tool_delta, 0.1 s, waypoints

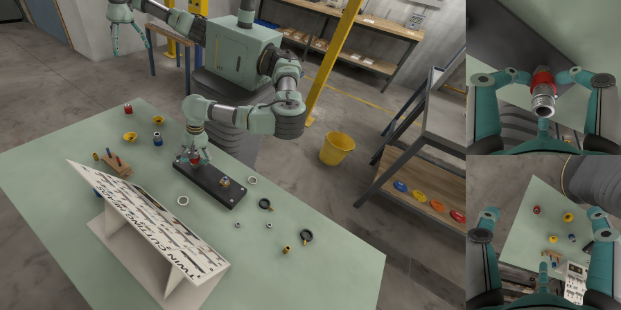R -390 375 941, 0 100 0, 80 0 -60, 142, tips 0 -82 147, 71 41 147, -71 41 147. L -64 623 573, 0 100 1, -87 0 -50, 43, tips 0 30 132, 25 -15 133, -26 -15 133. Base. Camera 685, 10 71 70, 99 -13 0

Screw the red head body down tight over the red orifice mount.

R500500500500500500500 L499500500500500501494t500494500i496503500m504502500 B500500500
